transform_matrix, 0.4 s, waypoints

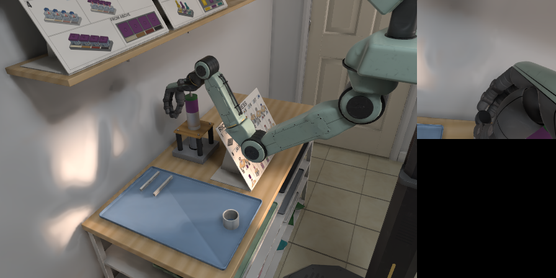R 760 81 290, 17 23 -96, 96 -26 11, 20, tips 19 35 149, 31 74 150, 8 75 150, -13 52 68. Base. Camera -70 902 877, 53 -66 -53, -80 -59 -6
matrix: 0.220 0.960 0.170 0.760 0.940 -0.256 0.227 0.081 0.262 0.110 -0.959 0.290; gripper: 0.020; thumb: 0.019 0.035 0.149; index: 0.031 0.074 0.150; middle: 0.008 0.075 0.150; ring: -0.013 0.052 0.068
base: 0.000 0.000 0.000

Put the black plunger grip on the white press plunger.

matrix: 0.258 0.959 0.120 0.777 0.931 -0.280 0.234 -0.005 0.258 0.051 -0.965 0.337; gripper: 0.005; thumb: 0.020 0.043 0.147; index: 0.030 0.070 0.149; middle: 0.008 0.071 0.149
